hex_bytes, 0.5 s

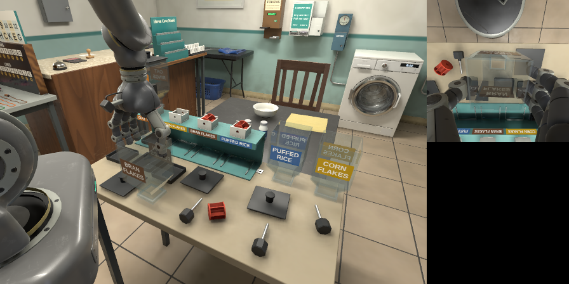R -189 322 574, 0 100 -1, -85 0 52, 101, tips 0 -63 176, 30 61 178, 0 61 178, -30 62 178. Base. Camera 512, 0 48 88, 100 0 0

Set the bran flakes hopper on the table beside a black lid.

7FD7FE85F8008008006FD800800800800800800800800800800800800800800800
